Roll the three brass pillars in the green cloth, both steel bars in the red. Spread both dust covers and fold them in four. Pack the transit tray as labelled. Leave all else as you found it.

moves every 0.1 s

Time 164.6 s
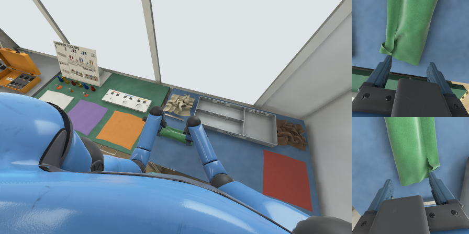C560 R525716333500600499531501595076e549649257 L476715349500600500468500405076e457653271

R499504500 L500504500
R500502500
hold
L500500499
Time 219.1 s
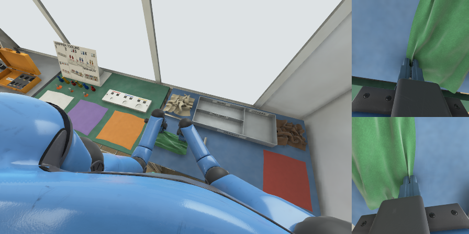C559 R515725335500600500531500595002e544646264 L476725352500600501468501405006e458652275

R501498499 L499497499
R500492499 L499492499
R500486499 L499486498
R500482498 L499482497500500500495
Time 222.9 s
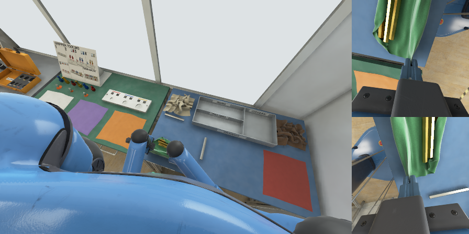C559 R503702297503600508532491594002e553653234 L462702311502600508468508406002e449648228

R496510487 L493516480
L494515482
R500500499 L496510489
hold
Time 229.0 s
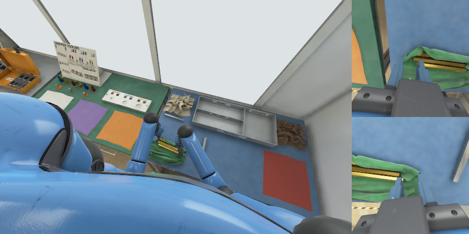C560 R513710317500600500600500495032e549652245 L470710336500600500589500454029e454653257

R500502499500483500500 L498503499500510500500
R501503499500483500500 L497503499500510500500
R501503499500483500506 L498503499500510500500
R500503499500483500500 L498503499500510500500
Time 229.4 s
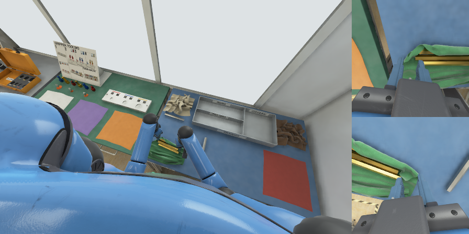C560 R514711317500600500598500521032e549652245 L469712335500600500580500440029e454653257

R500502499500482500500 L498503499500510500500
R500502499500482499500 L498503498501510500500
R500502500500483499500 L498503498501510500500
R500503500500483500500 L497503499500510500500
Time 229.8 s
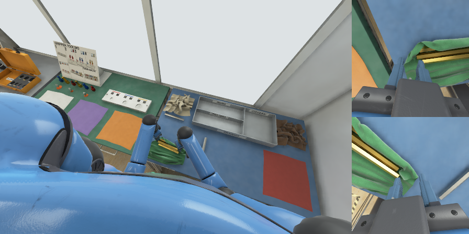C559 R513712316500600500588499547038e549652245 L468713335501600501570500429029e453653256

R500503499500483500500 L497503499500510500500
R501503499500483500500 L498503499500510500500
R501502499500483500500 L498504498500509501500
R500502499500483500500 L498503498500509501500
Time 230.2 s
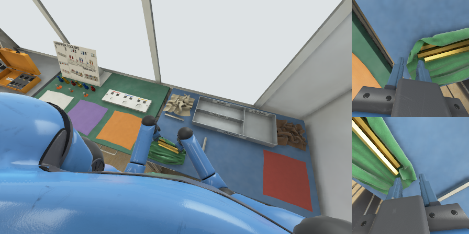C560 R514714316500600500573500568038e550652244 L467715334500600500559500419029e453653255

R500503499500483500500 L498503498500510500500
R500503499500483500500 L498503499500510500500
R500502499500483500500 L498503499500510500500
R500502500500483500500 L498503499500510500500
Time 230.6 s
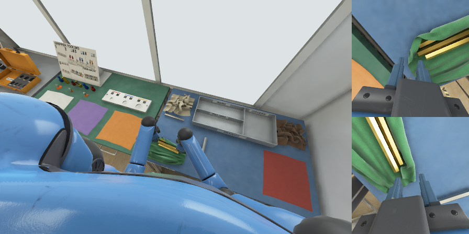C560 R514715316500600500553500585038e550652244 L466716333500600500546500411029e453653255

R500503500500484500500 L498504499500510500500
R500504499500486500500 L498505499500508500500
R500506499500488500500 L498506499500507500500
R501508499500492500500 L499508499500505500500
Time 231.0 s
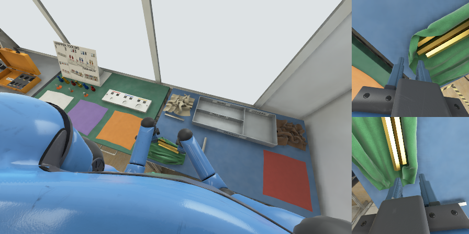C560 R514717315500600500534500594038e550652244 L465719333500600500534500406029e453653254

R500509500500496500500 L499510500
R500509500500498500500 L500510500
R500509500 L500509500
R500506500 L500506500
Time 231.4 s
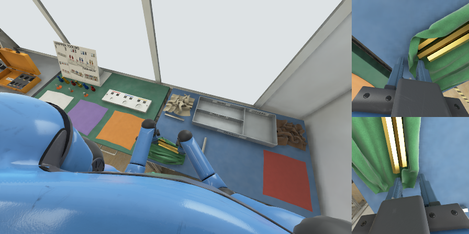C560 R514721315500600500531500595038e549652245 L465723333500600500534500406029e453653255

R500504500 L500504500
hold
hold
hold
R500500500500500500462 L500499500500501500471
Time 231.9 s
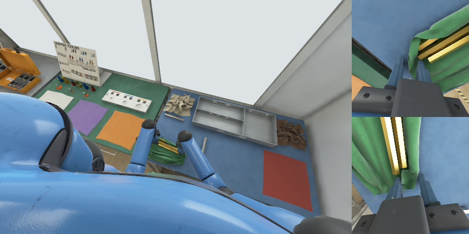C560 R514722316500600500532500595038e549652245 L465724333500600500534500406029e453653255

hold
L500500500
hold
hold
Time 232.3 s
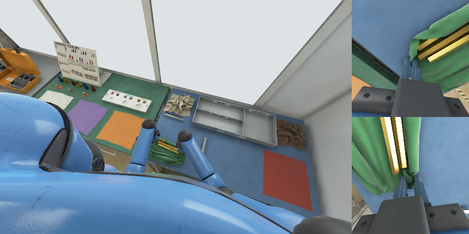C560 R514722316500600500532500595011e549652245 L465724333500600500533500406002e454653255

hold
hold
hold
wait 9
R501499501 L500500501500501500500
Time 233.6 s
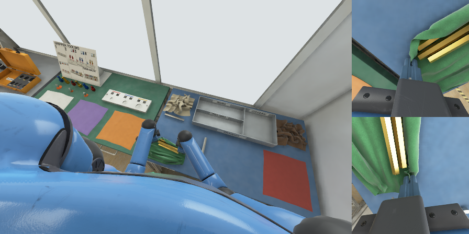C560 R514722316500600500532500595002e549652245 L465724333500600500533500405002e454653255

R501499503 L501499503500502500500
R501500504 L501499504500503500500
R502500505 L501500505500503500500
R502499506 L502500506501504500500
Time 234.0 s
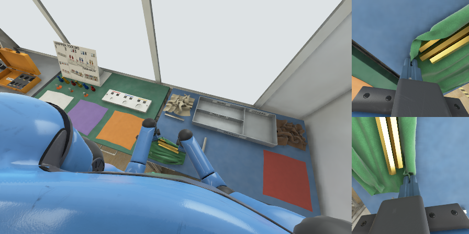C560 R515722318500600500532500595002e549651246 L466724335500600500528500404002e454653256

R503499507 L503499508501506500500
R503500508 L503498509500507500500
R504500510 L503498510500507500500
R504499511 L503499511500507500500
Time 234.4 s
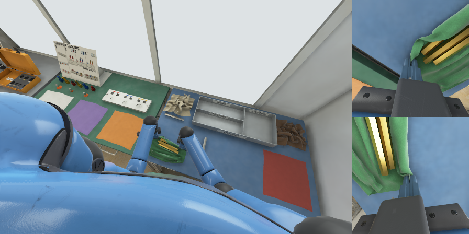C559 R516722321500600500532500595002e548651249 L467723339500600500518500402002e454653260

R504499511 L503499511500508500500
R504499511 L503499511500509500500
R504499511 L503499512500508500500
R504499511 L503498511500508500500
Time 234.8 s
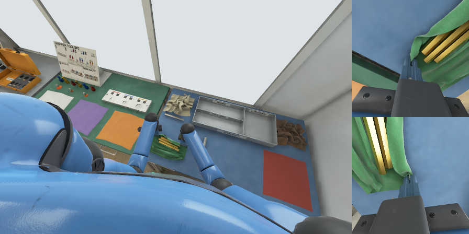C559 R518721326500600500532500595002e548650253 L468723344501600500506500400002e455653265

R505500510 L503498511501508500500
R504499510 L503499511501508500500
R504499510 L503499510500508501500
R504499509 L502498510500507501500
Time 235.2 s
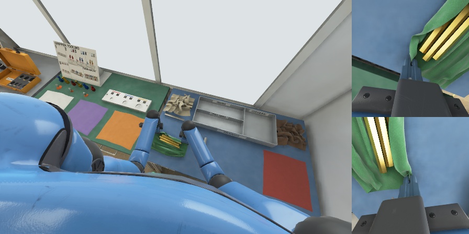C559 R519721331500600500532500595002e547649257 L470722349500600500494500400002e456653270

R503499508 L502499508500506500500
R502499507 L502499507500505500500
R502500505 L501499505500504500500
R502500504 L501499504501503500500
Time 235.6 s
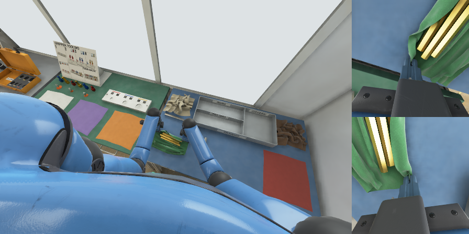C560 R520721333500600500532500595002e547648259 L470722351500600500487500401002e457653273

R502500503 L501499503501502500500
R501499502 L500499502
L500500501500501500500
hold
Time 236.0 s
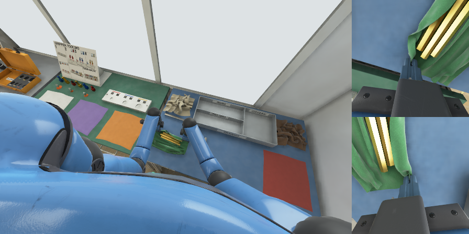C559 R521721334500600500532500595002e547647260 L471722352500600500485500401002e457652274

hold
hold
hold
R500500500500500500510 L500499500500500500510
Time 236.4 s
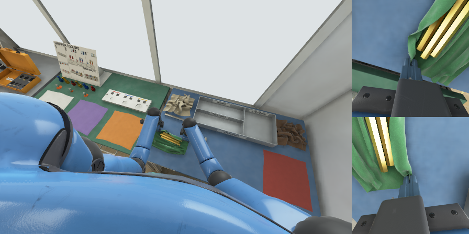C559 R521721334500600500532500595002e547647260 L471722352500600500485500401002e457652274

R500500500500500500508 L500500500500500500508
hold
hold
hold
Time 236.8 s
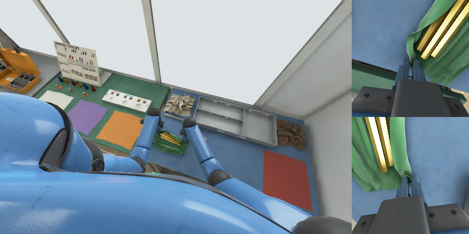C560 R521721334500600500532500595009e547647260 L471722352500600500485500401010e457652274

L500499500
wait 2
R500500500500500500511 L500500500500500500510
R500499500
R500498500500500500516 L500498500500500500516
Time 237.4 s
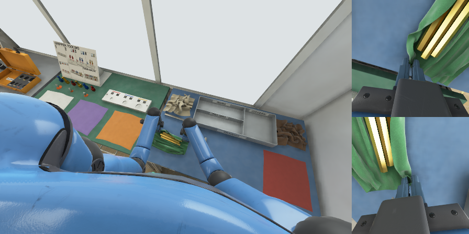C560 R520721334500600500532500595009e546647260 L471722352500600500485500401010e457652274

R500495500 L500494499
R499490500 L501490499500501500500
R496485501 L504484498500503500500
R494481502 L507480497500506500500
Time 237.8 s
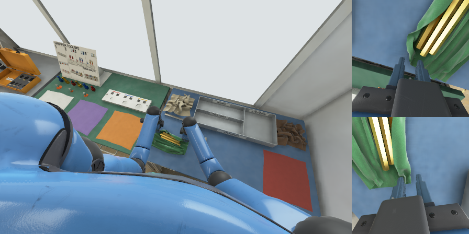C560 R520717334500600500532500595025e546647260 L471717352500600500483501401026e457653273

R492480503 L509479497500509500500
R491482503 L509482497500510500500
R492487503 L507487497500508500500
R495492502 L505492498499505500500
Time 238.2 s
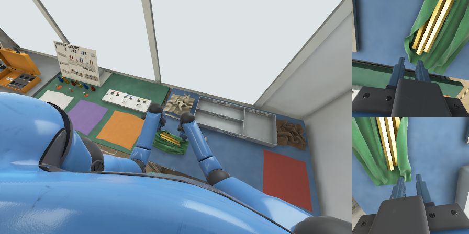C560 R516709336500600500532500595025e545647261 L475710351500600501470501405026e457653272

R498496501 L503496499
L501498500500501500500
hold
L500500499
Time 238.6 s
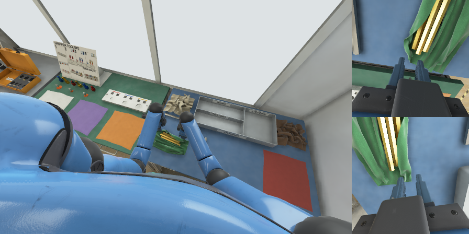C560 R516709336500600500532500595025e545646261 L476709350500600500468500405026e457653272

R500500499 L499501499500500500497
R499501495 L497502496
R498504489500500500496 L493504491
R496508480 L487507484
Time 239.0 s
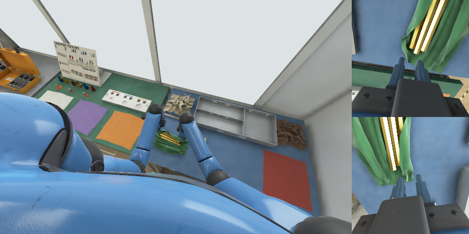C560 R515709334500600500532500595025e545647259 L474710348500600500468500405023e456653270

R494512473 L482511478
R493514470 L480514475
R494515471 L481516476
R495516479 L486517483
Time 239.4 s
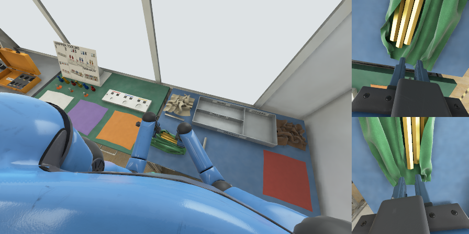C559 R513715322500600500532500595021e547651250 L466716339501600500468501405023e454654260

R497516488 L491516490
R499514495 L496514495
R500511499 L499511499
R500508500 L500508501
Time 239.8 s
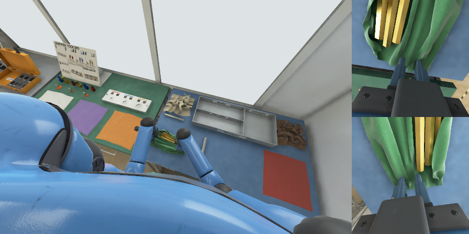C560 R512721318500600500532500595021e548651248 L464722336500600500468500405023e454653256

R500504500 L500504500
L500501500
R500500500
L500500500
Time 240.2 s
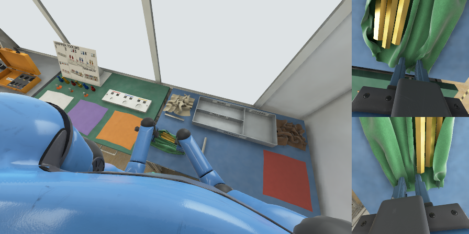C559 R512723318500600500532500595021e548651248 L464723336500600500468500405023e454653257

hold
R500500500500500500478 L500500500500500500477
hold
hold
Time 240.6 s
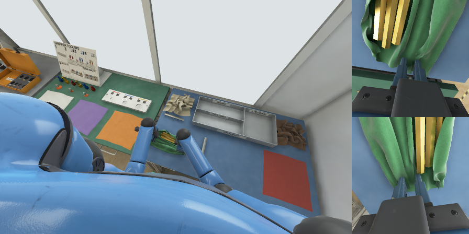C560 R512723318500600500532500595018e548651248 L464723336500600500468500405009e454653257

hold
hold
hold
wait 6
R500498498 L499499498
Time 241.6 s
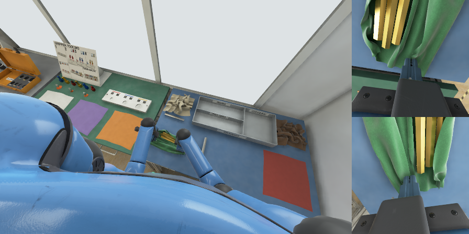C559 R512723318500600500532500595001e548651248 L464723336500600500468500405002e454653257

R499497496 L498497496
R498495491 L497495492
R497493487 L496493488
R496492484 L494492484
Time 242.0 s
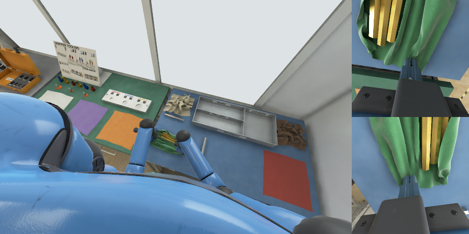C560 R511721315500600500532500595001e549652245 L462721332500600500468500405002e454653253

R496492481 L493491482
R496495480 L493494481
R495498480 L493498481
R495502480 L493502481
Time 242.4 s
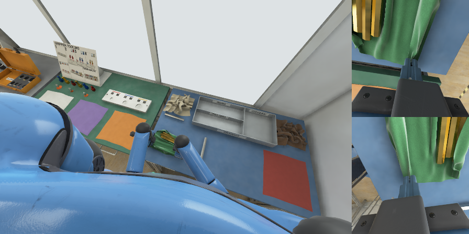C559 R509718306500600500532500595001e551653239 L459719325500600500468501405002e453652245

R495505479 L493504481
R494506479 L493506480
R495506479 L493506481
R495505482 L494505483
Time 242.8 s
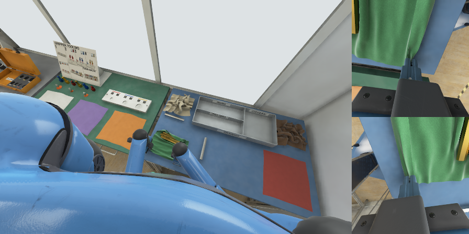C560 R507721297500600500532500595001e554653233 L456721316501600500468500405002e454650237

R496504485 L496504486
R498503490 L497503490
R499502493 L498502495
hold
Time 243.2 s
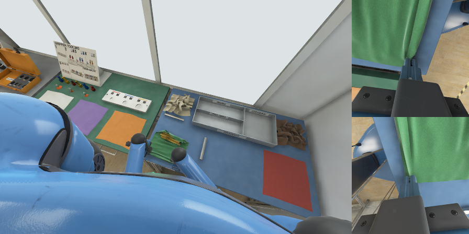C559 R506722292500600500532500595001e556653231 L455722311501600500468501405002e454649233

L499501499
R500500500
hold
hold
R500500499 L500500499
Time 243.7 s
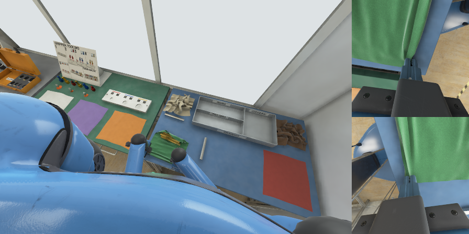C559 R505722292500600500532500595001e556653231 L455723311500600500468500405002e454649232

R499500498 L499500497
R499501495 L498500495
R498501494500500500510 L498500494500500500510
R498501494500500500506 L498501494500500500505
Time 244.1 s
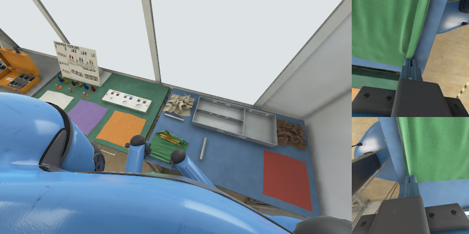C560 R505723290500600500532500595001e556653230 L454723309501600500468500405002e455649231

R499500496500500500510 L498501495500500500510
R500500498
hold
L500500500
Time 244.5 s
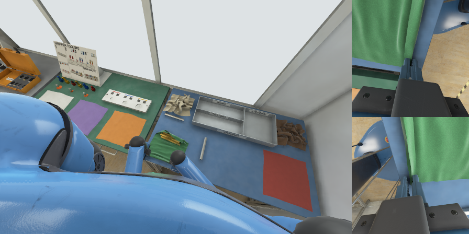C559 R505723289500600500532500595011e557653229 L453723308501600500468500405006e455648229

hold
hold
R500500500500500500508 L500500500500500500508
hold
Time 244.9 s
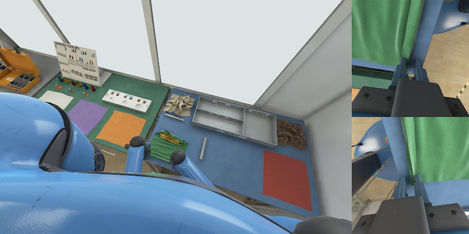C560 R505723289500600500532500595019e557653229 L453723308501600500468500405020e455648229

hold
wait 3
R500496500 L500496501
R500492502 L501492502
R502487505 L503487505
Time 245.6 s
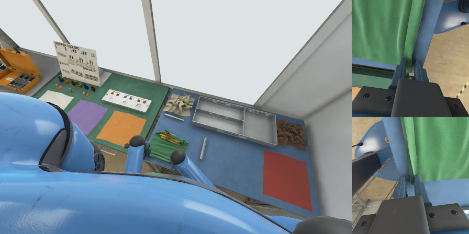C559 R505721290500600500532500595019e557653230 L454722308501600500468501405020e455648230

R503483509 L505483509
R504483516 L509483516
R505486524500500500504 L513486524500500500503
R507491532 L518491532
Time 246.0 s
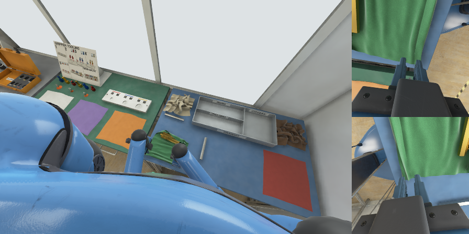C559 R506714297500600500532500595019e555653233 L457715316500600501468501405020e453650236

R509495537 L523495537
R509497540 L525497540
R509498540500500499506 L525498540500500500507
R509498539 L525498540
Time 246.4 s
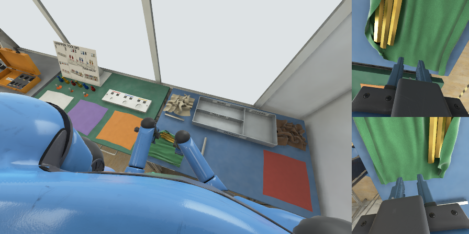C560 R510713313500600500532500595029e549652243 L468713332500600500468500405030e453653253

R509498538501500500500 L525498539
R508498535 L522498535
R507499529 L519498529
R505499520 L513499520
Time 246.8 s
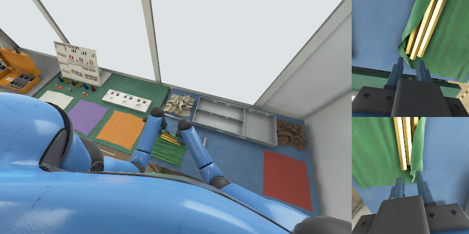C560 R514712329500600500532500595029e546649255 L478713348500600500468500405030e457653270

R503499512 L508499512
R501498506 L504499505
L501499501
hold
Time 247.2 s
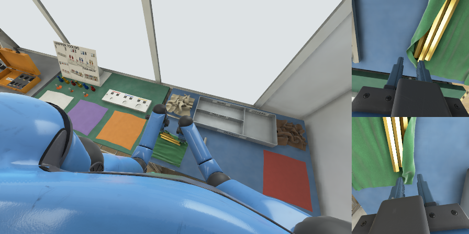C560 R515712332500600500532500595029e545648258 L480712351500600500468500405030e458652274

R500500499
hold
R500502499 L502502501500501500500
R500504498 L505505502500503500486
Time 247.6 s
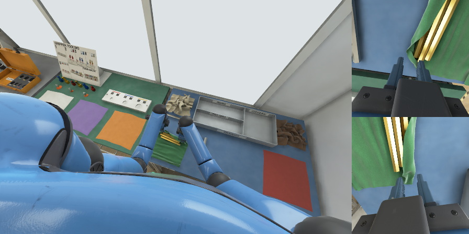C560 R515712332500600501532499595029e545648258 L480713351500600500467500406030e458652274

R501506496 L508508503500505500500
R502508495 L510511502500506500500
R502509495 L510513502500506500500
R501509497 L508512503500505500500
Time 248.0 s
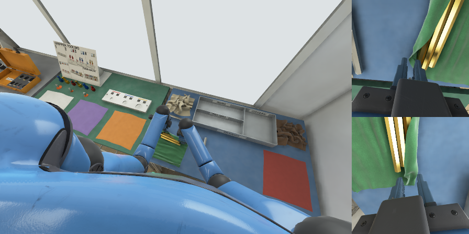C560 R515716330500600500532500595029e546648257 L484718352500600500459500409016e460652276

R500508499 L505510502500503500500
R500506499 L502509500
R500504500 L500507500
R500504500 L500505500
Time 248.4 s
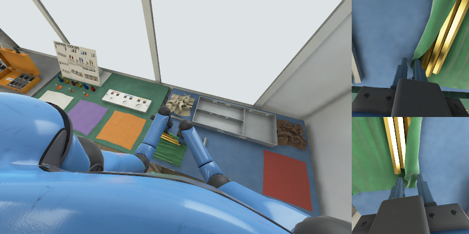C560 R515719330500600500532500595029e546648256 L486722353500600500457500410016e460652278

R500503500 L500503500
R500502500 L500502500
hold
hold
